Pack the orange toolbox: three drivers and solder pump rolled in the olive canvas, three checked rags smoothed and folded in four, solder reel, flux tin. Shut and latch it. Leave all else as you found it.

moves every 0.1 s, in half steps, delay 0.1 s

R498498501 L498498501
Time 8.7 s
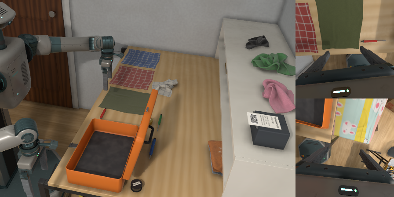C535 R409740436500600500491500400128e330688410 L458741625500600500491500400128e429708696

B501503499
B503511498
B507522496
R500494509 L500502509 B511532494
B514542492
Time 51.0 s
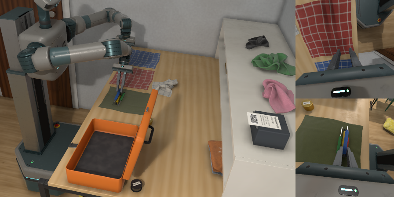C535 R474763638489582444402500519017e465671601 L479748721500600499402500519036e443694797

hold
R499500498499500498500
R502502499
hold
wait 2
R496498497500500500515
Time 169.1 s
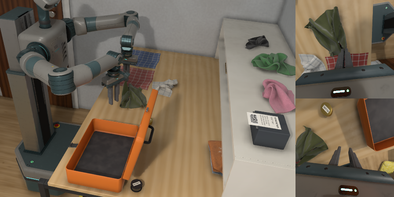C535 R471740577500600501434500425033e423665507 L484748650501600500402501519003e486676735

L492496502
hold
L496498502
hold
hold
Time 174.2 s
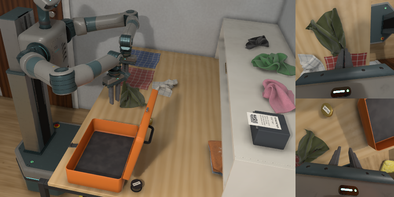C535 R473741579500600501430500428033e426665509 L483748650500600500402500519003e486676735

R565512565499534498500
R571514573499538498500e577500576
R573514577500540500500e576498582
R573516577500542500500
R574516578499542498500
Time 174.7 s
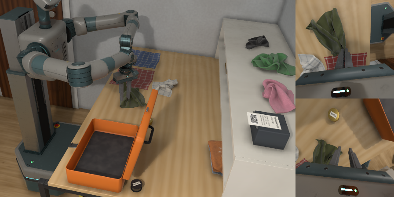C535 R490744596499600500411499454033e441664525 L483748650500600500402500519003e486676735

R574516578501542497500
R571522578501542497500
R567528573501542497500
R558540571499542498500
R553546569499542498500
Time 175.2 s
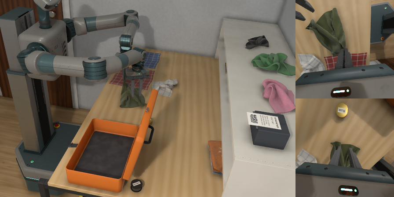C535 R505751612499600499401499484033e454668544 L483748650500600500402500519003e486676735

R546552564501538497500
R539554556501534497500e532532567
R526548540501526497500
R516542525501516497500
R507536512501508497500
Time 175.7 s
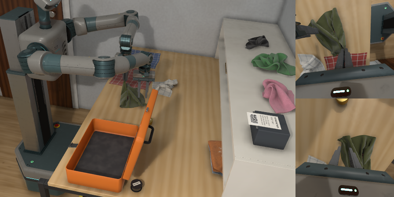C535 R512761622499600499400500504033e461674557 L483748651500600500402500519003e485676735

R502534504
R498530501
R499526498
R497520499
R497514499
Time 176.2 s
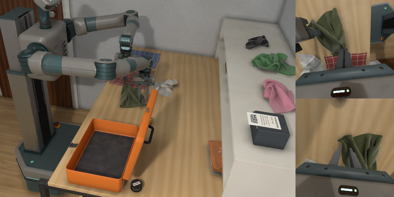C535 R513768622500600500400500506033e462678558 L483748650500600500402500519003e485676735

hold
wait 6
R498500501
hold
R498502501
hold
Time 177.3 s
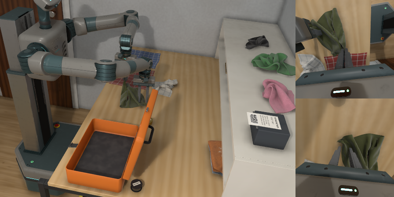C535 R513769623500600500400500506033e462679558 L483748650500600500402500519003e486676735

hold
hold
hold
R499498498500500500468
hold
hold
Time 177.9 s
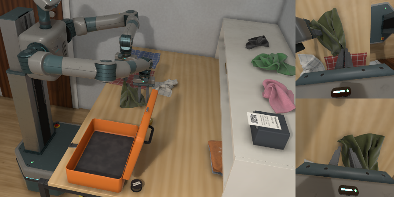C535 R513769623500600500400500506009e462679558 L483748650500600500402500519003e486676735

R497500499
hold
R497502499
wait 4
R497504499
hold
R497502499
hold
hold
L497500499
R498502496 L496500500
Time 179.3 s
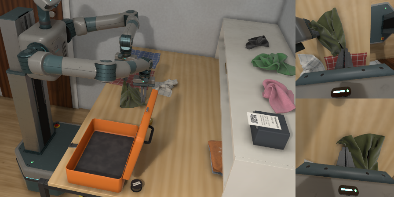C535 R513769623500600500400500506003e462679558 L483748650500600500402500519003e486676735

R499500494500502500500 L494502501
R501498488 L489504501
R501498486 L488506502
R503496485500502500500 L488506502
R501494486 L488506502
